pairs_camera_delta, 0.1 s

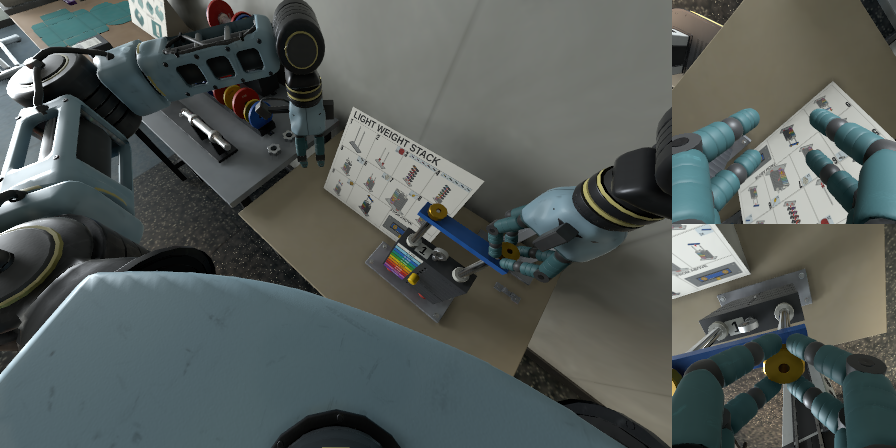R 270 42 348, -1 45 90, 54 75 -37, 2, tips 19 -9 129, 19 10 129, -19 10 129, -19 -10 129. L -54 -162 511, -1 44 90, -7 -89 44, 37, tips 19 27 131, 19 -26 131, -19 -27 131, -19 26 131. Base. Camera 714, 0 -44 -90

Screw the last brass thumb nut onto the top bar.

R: position x=+0 y=+0 z=+1 rotation rx=+0.0 ry=+0.2 rz=-0.1 grip=-2 thumb thumb_x=-1 thumb_y=+9 thumb_z=-4 index index_x=+0 index_y=-15 index_z=-7 middle middle_x=+0 middle_y=-14 middle_z=-6 ring ring_x=+0 ring_y=+15 ring_z=-7 | L: position x=+0 y=+0 z=+0 grip=-1 thumb thumb_x=+0 thumb_y=+0 thumb_z=+0 index index_x=+0 index_y=+0 index_z=+0 middle middle_x=+0 middle_y=+0 middle_z=+0 ring ring_x=+0 ring_y=+0 ring_z=+0 | base forward=+0 left=+0 turn_left=+0.0
